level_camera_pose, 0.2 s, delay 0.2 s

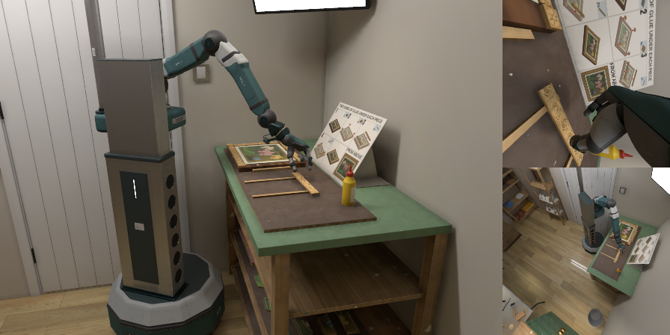R 192 487 1418, 14 83 -53, 97 0 25, 28, tips 15 17 124, 15 77 125, 6 44 74. Base. Camera 562, 0 32 95, 100 1 0
R548622604514583447597500525028t500500500i500500500m500500500 B500500500

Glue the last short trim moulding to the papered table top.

R549626601513583446597500523028i500499500
